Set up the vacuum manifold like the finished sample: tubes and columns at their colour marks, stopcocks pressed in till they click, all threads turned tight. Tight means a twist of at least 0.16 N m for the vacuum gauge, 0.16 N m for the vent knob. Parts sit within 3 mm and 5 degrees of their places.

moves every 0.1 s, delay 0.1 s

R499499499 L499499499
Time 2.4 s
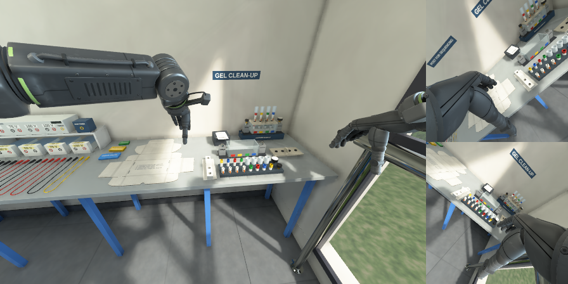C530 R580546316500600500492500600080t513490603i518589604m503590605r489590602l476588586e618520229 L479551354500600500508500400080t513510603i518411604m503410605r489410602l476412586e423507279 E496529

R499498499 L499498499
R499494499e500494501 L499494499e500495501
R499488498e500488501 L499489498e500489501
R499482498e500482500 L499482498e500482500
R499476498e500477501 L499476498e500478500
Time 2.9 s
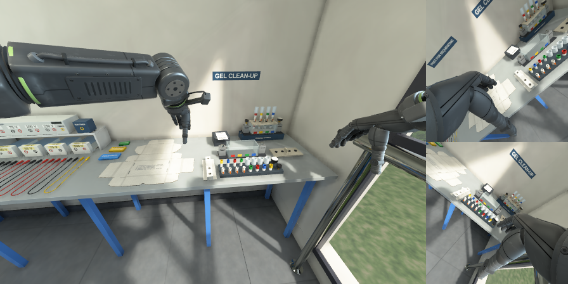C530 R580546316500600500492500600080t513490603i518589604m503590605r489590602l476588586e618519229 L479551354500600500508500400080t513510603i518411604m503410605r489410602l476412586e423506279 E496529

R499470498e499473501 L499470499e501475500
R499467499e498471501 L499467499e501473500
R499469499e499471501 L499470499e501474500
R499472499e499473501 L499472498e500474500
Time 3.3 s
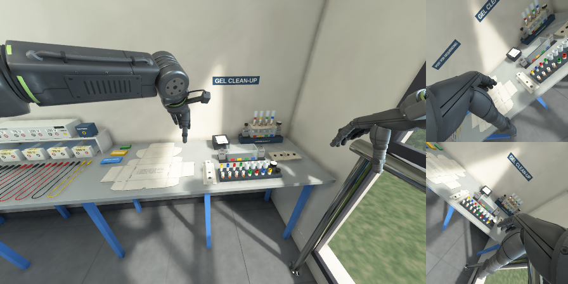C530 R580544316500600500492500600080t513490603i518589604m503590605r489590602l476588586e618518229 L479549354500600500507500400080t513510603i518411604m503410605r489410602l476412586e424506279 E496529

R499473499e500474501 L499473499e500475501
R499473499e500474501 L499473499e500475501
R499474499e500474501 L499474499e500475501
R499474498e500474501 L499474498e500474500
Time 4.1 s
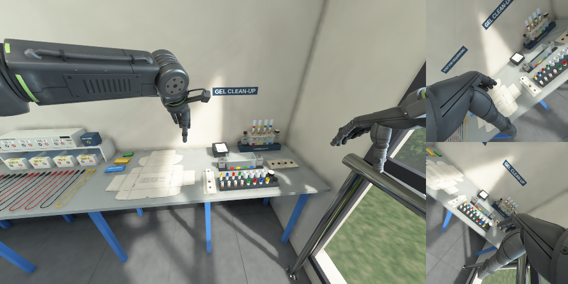C530 R580544316500600500492500600080t513490603i518589604m503590605r489590602l476588586e618520229 L479549354500600500507500400080t513510603i518411604m503410605r489410602l476412586e424507279 E496529

R498471499e499472501 L499472498e500473501
R499472498e500472501 L499472498e500473500
R499472498e500473500 L499472498e500473500
R499474498e500473501 L499473499e500474501
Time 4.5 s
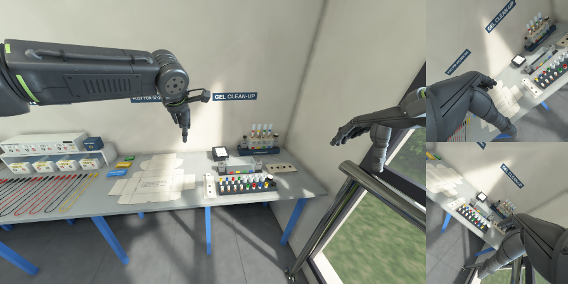C530 R580544316500600500492500600080t513490603i518589604m503590605r489590602l476588586e618519229 L479549354500600500507500400080t513510603i518411604m503410605r489410602l476412586e424507279 E496529

R499473499e500473501 L499473499e501474501
R499473499e500473501 L498473499e500474501
R499474499e500474501 L498475499e500474501
R499478498e501475500 L498478498e499475501
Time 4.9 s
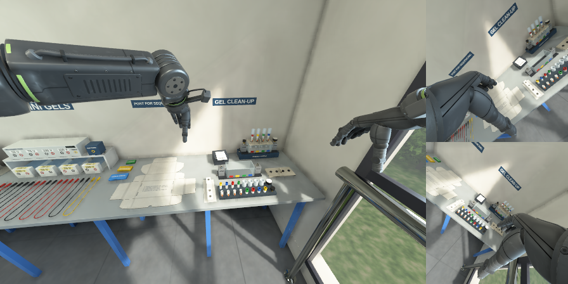C530 R580544316500600500492500600080t513490603i518589604m503590605r489590602l476588586e618518229 L479549354500600500507500400080t513510603i518411604m503410605r489410602l476412586e424506279 E496529

R498484498e501481500 L499484498e500480501
R498490498
hold
L499498499
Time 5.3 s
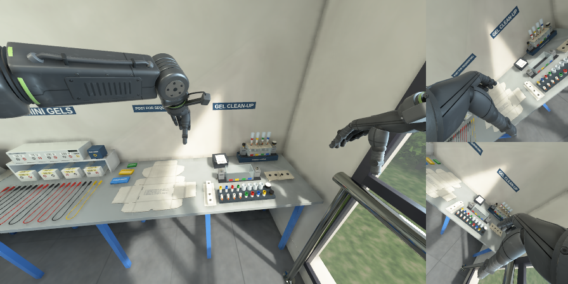C530 R580546316500600500492500600080t513490603i518589604m503590605r489590602l476588586e618520229 L479551354500600500508500400080t513510603i518411604m503410605r489410602l476412586e423507279 E496529

hold
hold
hold
R499499498
B504498500
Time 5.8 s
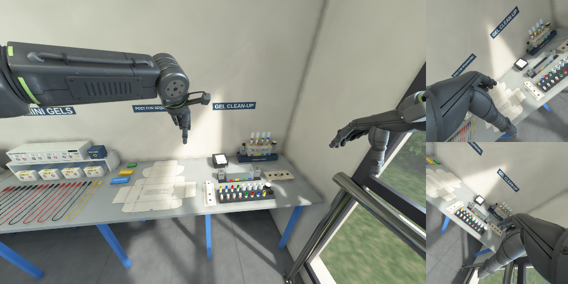C530 R580546316500600500492500600080t513490603i518589604m503590605r489590602l476588586e618520229 L479551354500600500508500400080t513510603i518411604m503410605r489410602l476412586e424507279 E496529

B511496500
B518494500
B524492499
B531489499
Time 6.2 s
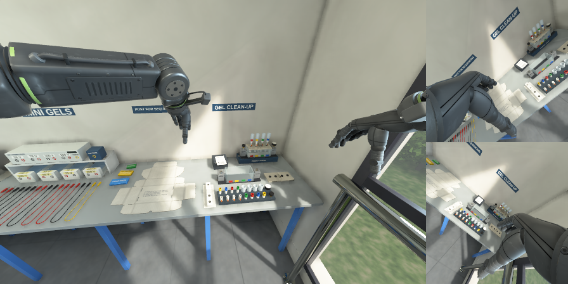C529 R580546316500600500492500600080t513490603i518589604m503590605r489590602l476588586e619520232 L479550355500600500507500400080t513510603i518411604m503410605r489410602l476412586e424507282 E496529

B537487499
B541485500
B545483499
B550482499
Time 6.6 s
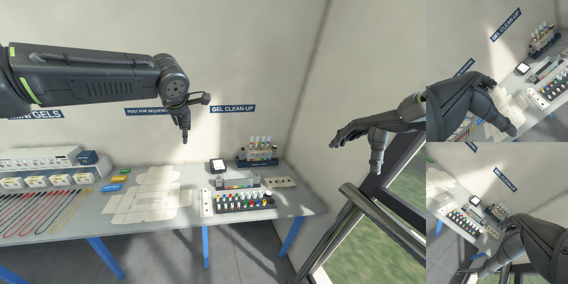C530 R580546316500600500492500600080t513490603i518589604m503590605r489590602l476588586e618520229 L479551354500600500507500400080t513510603i518411604m503410605r489410602l476412586e424507280 E496529

B553481499
B555480499
B557480499
B558480499
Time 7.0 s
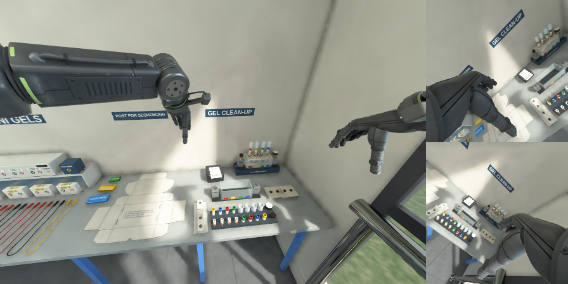C530 R580546316500600500492500600080t513490603i518589604m503590605r489590602l476588586e618520229 L479551354500600500508500400080t513510603i518411604m503410605r489410602l476412586e424507280 E496529

B558479499
B558479499
B556480499
B553481499
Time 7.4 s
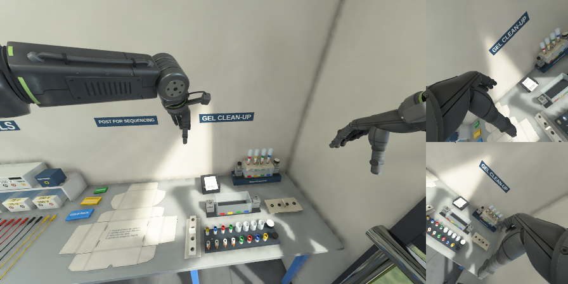C530 R580546316500600500492500600080t513490603i518589604m503590605r489590602l476588586e618520229 L479551354500600500508500400080t513510603i518411604m503410605r489410602l476412586e424507279 E496529

B550482499
B547483499
B542485499
B537487500
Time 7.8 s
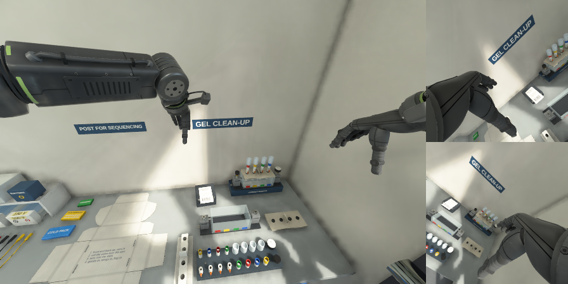C530 R580546315500600500492500600080t513490603i518589604m503590605r489590602l476588586e618520228 L479551354500600500508500400080t513510603i518411604m503410605r489410602l476412586e423507278 E496529

B532489500
B526491500
B519493499
B512495499
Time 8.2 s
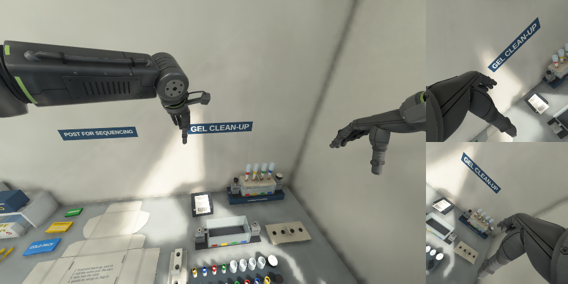C530 R579546315500600500492500600080t513490603i518589604m503590605r489590602l476588586e618520228 L479551353500600500508500400080t513510603i518411604m503410605r489410602l476412586e423507279 E496529

hold
hold
hold
hold
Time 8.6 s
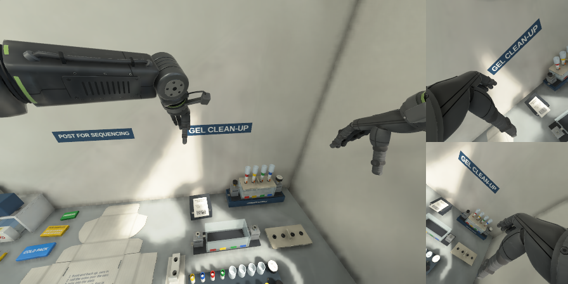C530 R579546315500600500492500600080t513490603i518589604m503590605r489590602l476588586e618520228 L479550353500600500508500400080t513510603i518411604m503410605r489410602l476412586e423507278 E496529

hold
hold
hold
hold
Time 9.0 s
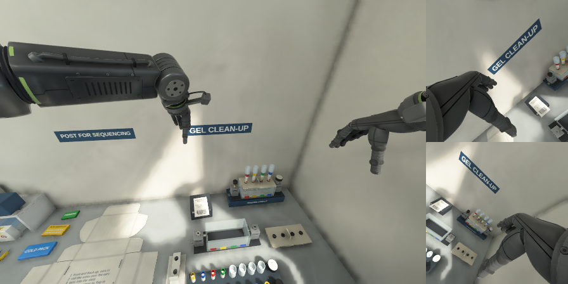C530 R580546316500600500492500600080t513490603i518589604m503590605r489590602l476588586e618520229 L479551354500600500507500400080t513510603i518411604m503410605r489410602l476412586e424507279 E496529

hold
hold
hold
hold
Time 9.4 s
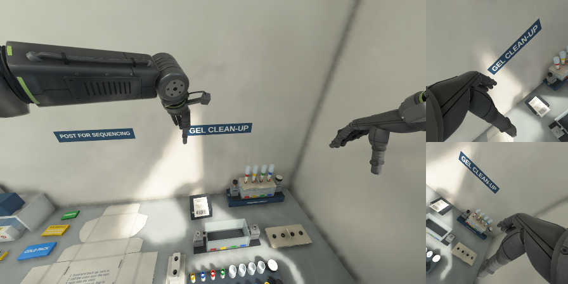C530 R580546316500600500492500600080t513490603i518589604m503590605r489590602l476588586e618520229 L479551354500600500508500400080t513510603i518411604m503410605r489410602l476412586e423507279 E496529

hold
E498506
E490527
E480557
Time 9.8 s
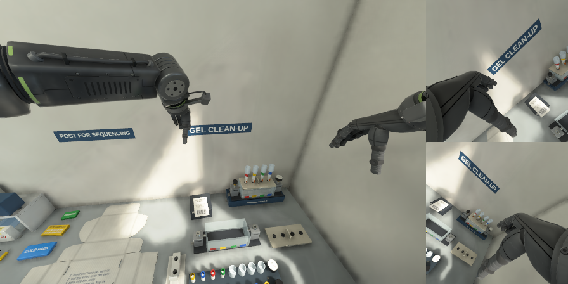C530 R579545316500600500492500600080t513490603i518589604m503590605r489590602l476588586e618520229 L478550354500600500508500400080t513510603i518411604m503410605r489410602l476412586e423507279 E495530

E470583
E467592
E472578
E483549
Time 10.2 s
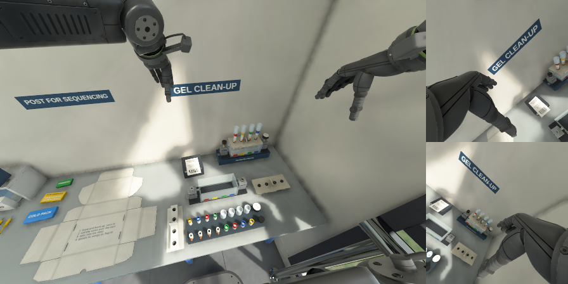C549 R568538328500600500480500598080t513490603i518589604m503590605r489590602l476588586e617513247 L463543354500600500520500402080t513510603i518411604m503410605r489410602l476412586e418500273 E488549

hold
hold
hold
hold
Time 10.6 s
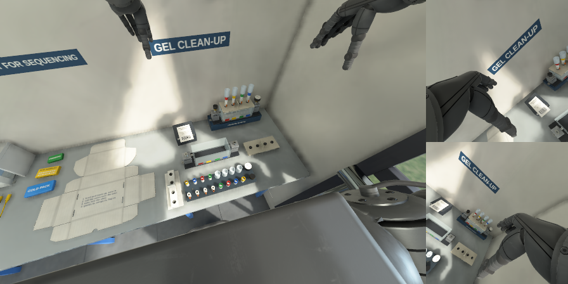C556 R564536333500600500476500597080t513490603i518589604m503590605r489590602l476588586e616510253 L458541354500600500524500403080t513510603i518411604m503410605r489410602l476412586e416497271 E486556

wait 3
Lr500503501
Li501500500m501500500r500520500l501510505
Li502500500r501549484l504536503
Lm502500500r502551462l506553484
Lr502534457l505543462
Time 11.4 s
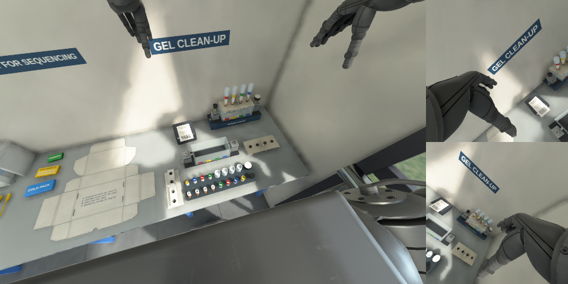C556 R564536333500600500476500597080t513490603i518589604m503590605r489590602l476588586e616510253 L458541354500600500524500403080t513510603i519411604m504410605r490433601l478425591e416497271 E486556

Ll502519462
hold
Ll500499493
Lr500499496
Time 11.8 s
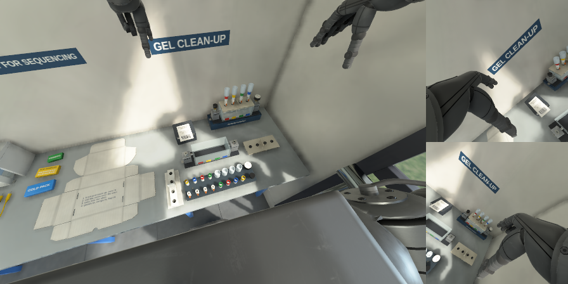C556 R564536333500600500476500597080t513490603i518589604m503590605r489590602l476588586e616510253 L458541354500600500524500403080t513511603i520411604m505411605r492467559l482467553e416497271 E486556

Rr500497501 Lr500499497
Ri501500500m501500500r500480500l501490505 Lr500500498l500500499
Ri502500500r501451484l504464503 Lr500500499
Rm502500500r502449462l506447484
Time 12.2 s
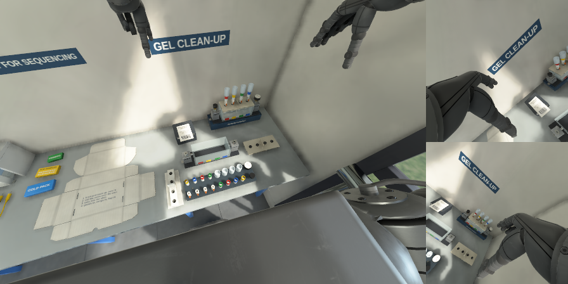C556 R564536333500600500476500597080t513490603i518589604m503590605r489584603l477586587e616510253 L458541354500600500524500403080t513511603i520411604m505411605r492466556l482467550e416497271 E486556

Rr502466457l505457462
Rr501490471l502481462
Rl501497480
Rl500501493
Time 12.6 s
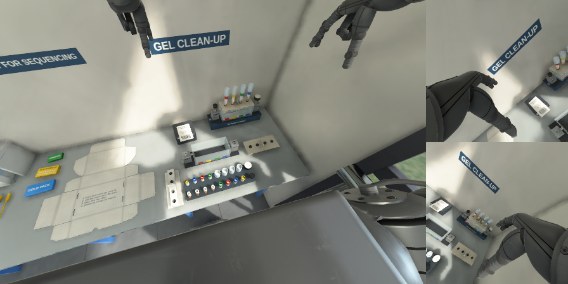C556 R564536333500600500476500597080t513490603i520589604m505590605r491533560l482532554e616510253 L458541354500600500524500403080t513511603i520411604m505411605r492466555l482467550e416497271 E486556

Rr500500498
R501504501
R505513507501500502500r500500498l500500499
R509527515501499504500r500500498
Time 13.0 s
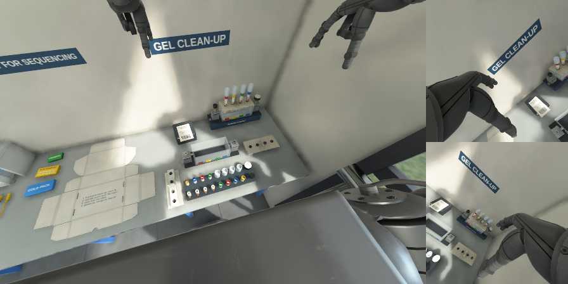C556 R564537333500600500476500597080t513489603i520589604m505590605r491533558l482533551e616510254 L458541354500600500524500403080t513511603i520411604m505411605r492466555l482467550e416497271 E486556

R512544522501498506500e513529513
R511561527501497507500e514537517
R504578528501494507500e514545521
R492592525501491507500e513555526
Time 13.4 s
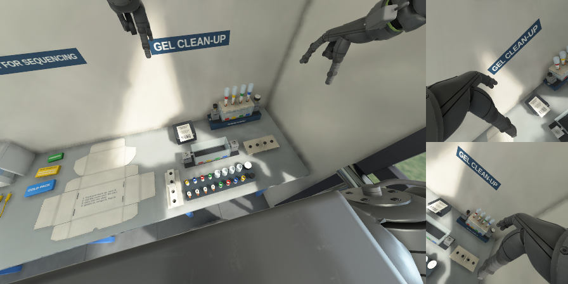C556 R568553342492600501474497596080t513489603i520589604m505590605r491533556l482533550e620520257 L458541354500600500524500403080t513511603i520411604m505411605r492466555l482467550e416497271 E486556

R479604518501488505500e508562532
R469614510500487501500e503565536
R461619500499487496500
R454617489499486492500e489565540
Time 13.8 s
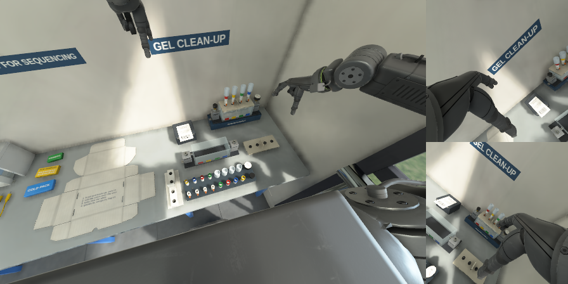C556 R560594348488599498459497591080t513489603i520589604m505590605r491533556l482533550e623545271 L458541354500600500524500403080t513511603i520411604m505411605r492466555l482467550e416497271 E486556

R448607479500485491500e483561537
R445590473502483492500e480552533
R448571470503483494500e479543528
R456552471503485496500e481532522
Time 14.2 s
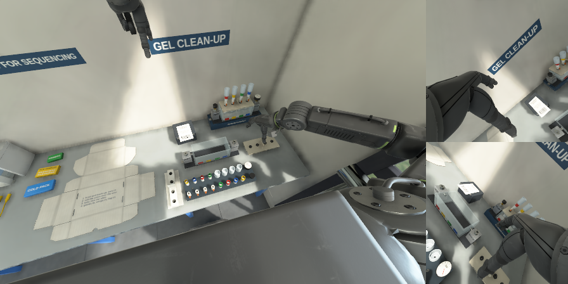C556 R545625342497600497445501583080t513489603i520589604m505590605r491533556l482533550e619560280 L458541354500600500524500403080t513511603i520411604m505411605r492466555l482467550e416497270 E486556

R467534477503488498500
R480519485502493499500
hold
hold
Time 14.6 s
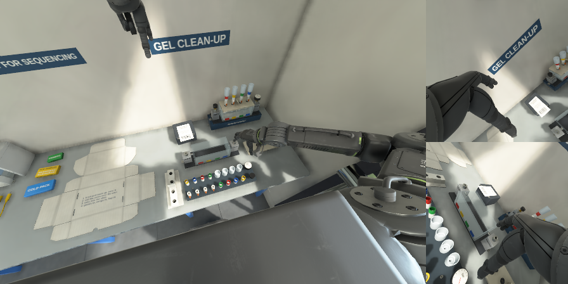C556 R534637335500600500435500576080t513489603i520589604m505590605r491533556l482533550e614569286 L458541354500600500524500403080t513511603i520411604m505411605r492466555l482467550e416497271 E486556

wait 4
R499498498
hold
hold
hold
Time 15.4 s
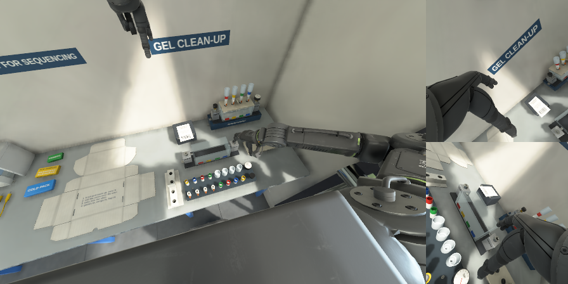C556 R534637335500600500435500576080t513489603i520589604m505590605r491533556l482533550e614570286 L458541354500600500524500403080t513511603i520411604m505411605r492466555l482467550e416497271 E486556

hold
L496506499500499501500
L489523499498498503500e494511507
L479549499496496506500e486523513
L469578496494494509500e478537519
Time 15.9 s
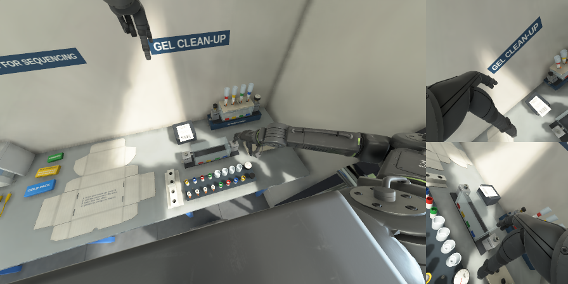C556 R534637335500600500435500576080t513489603i520589604m505590605r491533556l482533550e614570286 L457543354499600499525500403080t513511603i520411604m505411605r492466555l482467550e415498271 E486556

L462604489494494511500e472551522
L461623478494495512500e468564521
L467633462496497511500e465576516
L478634446499500508500e466583509
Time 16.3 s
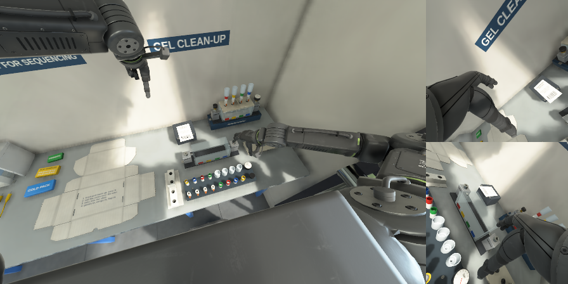C556 R534637335500600500435500576080t513489603i520589604m505590605r491533556l482533550e614570286 L445576351487599491532496405080t513511603i520411604m505411605r492466555l482467550e407514278 E486556

L491625432502503503500e466586498
L505609423504504497500e471585490
L516589419505504492500e474578481
L522567421506503488500e480566477
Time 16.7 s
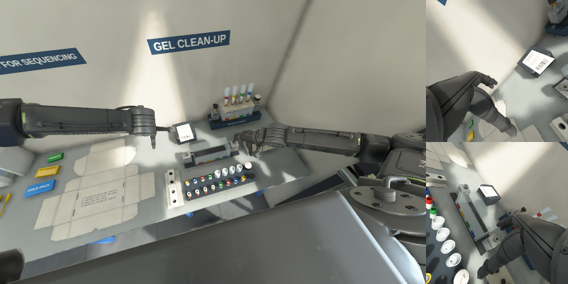C556 R534637335500600500435500576080t513489603i520589604m505590605r491533556l482533550e614570286 L441624327482598493530498405080t513511603i520411604m505411605r492466555l482467550e393549277 E486556

L524545430505502486500e485554475
L522528445504501487500
L516515463503500490500
L508507480
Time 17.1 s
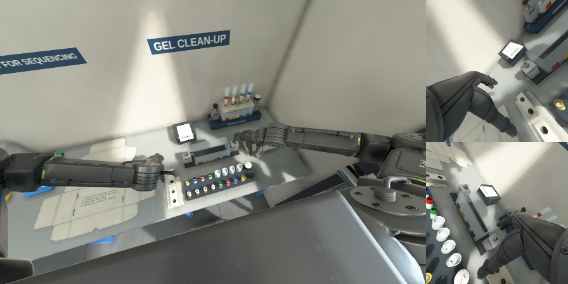C556 R534637335500600500435500576080t513489603i520589604m505590605r491533556l482533550e614570286 L449640305497600499528500404080t513511603i520411604m505411605r492466555l482467550e389565270 E486556

hold
hold
hold
hold
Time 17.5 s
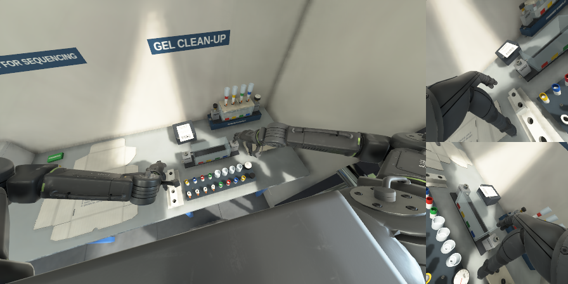C556 R534637335500600500435500576080t513489603i520589604m505590605r491533556l482533550e614570286 L450641302500600500528500404080t513511603i520411604m505411605r492466555l482467550e388566269 E486556

hold
hold
L500499499
hold
L500499498
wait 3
L499501499t500499500i500504501m500502500
L499506499t500493501i500510501m500507500
